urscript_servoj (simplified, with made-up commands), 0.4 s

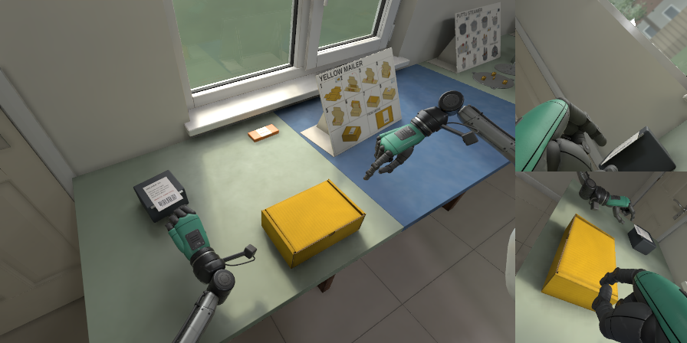R joints 84 40 -55 70 107 -87 -64, 596 -169 147, 1 10 -99, -2 99 10, 0, tips 33 78 94, 28 110 121, 5 41 64, -10 37 59, -22 37 55. L joints 31 66 -44 108 132 60 -71, 618 391 89, 80 35 -49, -47 -15 -87, 14, tips 15 -27 124, 16 -67 125, 6 -44 74, -10 -40 66, -21 -39 60. Torso joints 167. Base. Camera 157 288 679, 69 -15 -70, -23 -97 -2
right: servoj([1.4665, 0.6963, -0.9586, 1.2200, 1.8682, -1.5179, -1.1213])
right: rq_move(255)
right: set_thumb([0.033, 0.078, 0.094])
right: set_index([0.028, 0.110, 0.121])
right: set_middle([0.005, 0.041, 0.064])
right: set_ring([-0.010, 0.037, 0.059])
right: set_little([-0.022, 0.037, 0.055])
left: servoj([0.5336, 1.1542, -0.7691, 1.8901, 2.3104, 1.0522, -1.2411])
left: rq_move(219)
left: set_thumb([0.015, -0.027, 0.124])
left: set_index([0.016, -0.067, 0.125])
left: set_middle([0.006, -0.044, 0.074])
left: set_ring([-0.010, -0.040, 0.066])
left: set_little([-0.021, -0.039, 0.060])
set_torso([0.167])
set_base([0.000, 0.000, 0.0000])

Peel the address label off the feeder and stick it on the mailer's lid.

right: servoj([1.4665, 0.6954, -0.9588, 1.2181, 1.8685, -1.5182, -1.1221])
left: servoj([0.5534, 1.0689, -0.7704, 1.8000, 2.2577, 1.0932, -1.2215])
left: set_middle([0.006, -0.043, 0.074])
left: set_little([-0.021, -0.039, 0.059])
set_base([0.000, 0.000, 0.0001])
